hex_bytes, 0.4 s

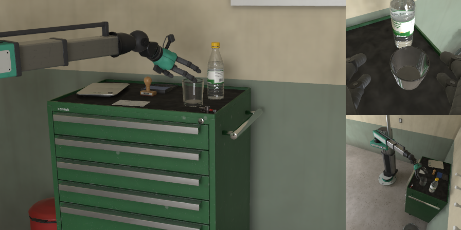R 31 379 2057, 62 55 56, 67 0 -75, 108, tips 18 -62 147, 18 62 147, -18 62 147, -18 -62 147. Camera 502, -1 25 97, 100 2 0

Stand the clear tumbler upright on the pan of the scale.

6CC873A1A7D44E081345580083E80880074C80880074C8088008B4808
